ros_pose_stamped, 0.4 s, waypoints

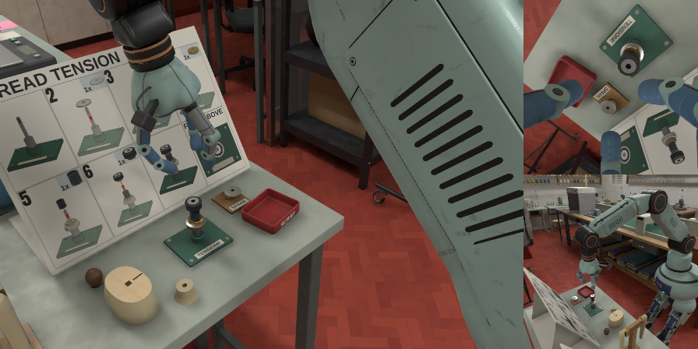R 568 13 172, -7 -20 -98, 90 40 -15, 50, tips 0 -33 146, 28 16 147, -28 16 147. Base. Camera 35 195 527, 71 -40 -58, -50 -87 -1
pose: {position: {x: 0.5681, y: 0.0133, z: 0.1724}, orientation: {x: 0.536, y: 0.837, z: -0.102, w: 0.022}}
gripper: {position: 0.0496}
thumb: {thumb_x: 0.0000, thumb_y: -0.0330, thumb_z: 0.1464}
index: {index_x: 0.0282, index_y: 0.0164, index_z: 0.1466}
middle: {middle_x: -0.0282, middle_y: 0.0164, middle_z: 0.1466}
base: {forward: 0.0000, left: 0.0000, turn_left: 0.000}

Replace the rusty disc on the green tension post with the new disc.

pose: {position: {x: 0.5748, y: 0.0184, z: 0.1477}, orientation: {x: 0.694, y: 0.720, z: 0.001, w: 0.004}}
gripper: {position: 0.0500}
thumb: {thumb_x: 0.0000, thumb_y: -0.0332, thumb_z: 0.1464}
index: {index_x: 0.0291, index_y: 0.0165, index_z: 0.1469}
middle: {middle_x: -0.0291, middle_y: 0.0165, middle_z: 0.1469}
base: {forward: -0.0002, left: 0.0000, turn_left: 0.000}
